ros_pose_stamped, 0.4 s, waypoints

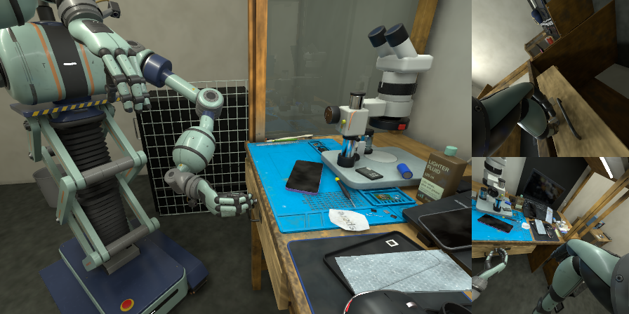R 531 -57 346, 0 0 -100, 100 0 0, 96, tips 15 -12 123, 21 106 124, 4 106 125, -13 107 122. L 654 148 60, 71 70 0, -70 71 1, 14, tips 15 -32 124, 21 -60 126, 4 -61 125, -12 -60 122. Camera 973 -270 428, -59 69 -41, 77 64 -3
right_pose: {position: {x: 0.5308, y: -0.0570, z: 0.3465}, orientation: {x: 0.707, y: 0.707, z: -0.001, w: 0.000}}
right_gripper: {position: 0.0960}
right_thumb: {thumb_x: 0.0149, thumb_y: -0.0120, thumb_z: 0.1231}
right_index: {index_x: 0.0211, index_y: 0.1056, index_z: 0.1242}
right_middle: {middle_x: 0.0039, middle_y: 0.1063, middle_z: 0.1253}
right_ring: {ring_x: -0.0126, ring_y: 0.1067, ring_z: 0.1216}
left_pose: {position: {x: 0.6542, y: 0.1478, z: 0.0597}, orientation: {x: -0.266, y: 0.656, z: 0.269, w: 0.653}}
left_gripper: {position: 0.0140}
left_thumb: {thumb_x: 0.0151, thumb_y: -0.0316, thumb_z: 0.1242}
left_index: {index_x: 0.0210, index_y: -0.0598, index_z: 0.1256}
left_middle: {middle_x: 0.0042, middle_y: -0.0613, middle_z: 0.1254}
left_ring: {ring_x: -0.0124, ring_y: -0.0602, ring_z: 0.1218}

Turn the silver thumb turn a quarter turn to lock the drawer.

right_pose: {position: {x: 0.5309, y: -0.0569, z: 0.3464}, orientation: {x: 0.707, y: 0.707, z: 0.000, w: 0.000}}
left_pose: {position: {x: 0.6548, y: 0.1475, z: 0.0596}, orientation: {x: -0.223, y: 0.671, z: 0.310, w: 0.635}}
left_gripper: {position: 0.0029}
left_thumb: {thumb_x: 0.0152, thumb_y: -0.0371, thumb_z: 0.1243}
left_index: {index_x: 0.0211, index_y: -0.0524, index_z: 0.1254}
left_middle: {middle_x: 0.0042, middle_y: -0.0550, middle_z: 0.1252}
left_ring: {ring_x: -0.0124, ring_y: -0.0528, ring_z: 0.1218}
